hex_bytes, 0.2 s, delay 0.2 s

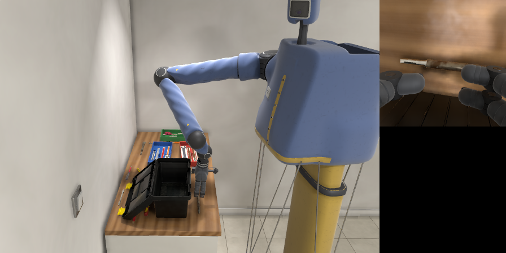R 61 1007 1495, -8 98 19, -2 19 -98, 40, tips 0 -32 159, 15 30 160, -15 30 160. Base. Camera 1061, 1 39 92, 100 -1 0

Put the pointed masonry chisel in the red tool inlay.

80580F83A8007FC7E4BCB800800800800800800800800800800800800
